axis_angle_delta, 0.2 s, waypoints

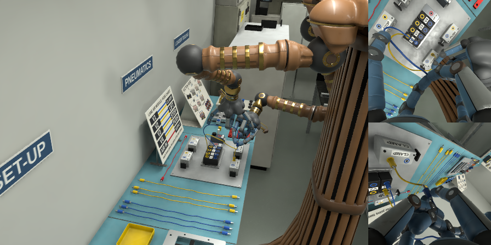R 364 -139 197, 32 73 -60, 20 57 80, 0, tips 0 26 140, 14 1 180, 0 -20 98, -13 -1 179. L 412 -128 285, -1 -24 -97, -10 -96 24, 0, tips 0 7 163, 115 0 177, 0 -8 163, -116 0 177. Base. Camera 253 1447 1071, 22 -87 -44, -97 -26 2

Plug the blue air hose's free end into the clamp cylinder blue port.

right position: 1.2 0.9 -7.0; rotation: -0.44 0.77 -0.45 2.5; thumb: 0.0 1.1 -2.1; index: -1.9 -0.1 -1.1; middle: 0.0 -0.2 0.6; ring: 1.7 0.1 -0.9
left position: 1.2 1.1 -7.1; rotation: -0.14 -0.36 -0.92 3.0; thumb: 0.0 -2.0 -1.9; index: 0.1 0.0 0.0; middle: 0.0 2.9 -2.9; ring: 0.0 0.0 0.0
base: 0.0 0.0 0.0
